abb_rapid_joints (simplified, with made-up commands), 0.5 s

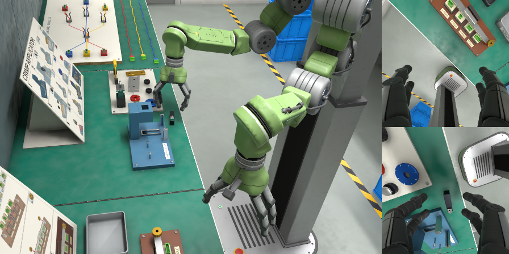R joints -2 -37 58 81 148 121 -17, 397 -149 858, 6 15 -99, -93 37 0, 69, tips 19 -42 147, 18 42 147, -18 42 146, -18 -42 146. L joints 41 -21 87 47 119 149 -151, 386 461 997, 0 0 -100, 65 -76 0, 126, tips 18 74 147, 18 -74 147, -18 -74 147, -18 74 147. Torso joints 771. Base. Camera 682 970 1681, -24 -74 -62, -96 26 7
T_ROB_R: MoveAbsJ [-1.8,-37.0,58.3,80.6,147.6,120.8,-16.5], v10, fine, tool0;
T_ROB_R: g_MoveTo 68.9;
T_ROB_R: Set_thumb [18.8,-42.5,146.9];
T_ROB_R: Set_index [18.4,42.4,147.1];
T_ROB_R: Set_middle [-18.4,41.7,146.4];
T_ROB_R: Set_ring [-18.4,-41.6,146.3];
T_ROB_L: MoveAbsJ [40.7,-21.0,87.0,46.7,119.3,148.6,-150.9], v10, fine, tool0;
T_ROB_L: g_MoveTo 126.1;
T_ROB_L: Set_thumb [18.4,74.0,146.6];
T_ROB_L: Set_index [18.4,-74.1,146.5];
T_ROB_L: Set_middle [-18.4,-74.1,146.5];
T_ROB_L: Set_ring [-18.4,74.1,146.5];
Set_torso [770.8];
Set_base [0.0,0.0,0.0];

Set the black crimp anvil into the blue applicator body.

T_ROB_R: MoveAbsJ [-1.1,-36.7,59.1,78.4,147.7,121.7,-26.6], v20, fine, tool0;
T_ROB_R: g_MoveTo 68.5;
T_ROB_R: Set_thumb [18.8,-43.0,146.8];
T_ROB_R: Set_index [18.4,42.1,147.1];
T_ROB_R: Set_middle [-18.4,42.0,146.5];
T_ROB_R: Set_ring [-18.4,-41.5,146.3];
Set_base [0.0,0.1,0.0];
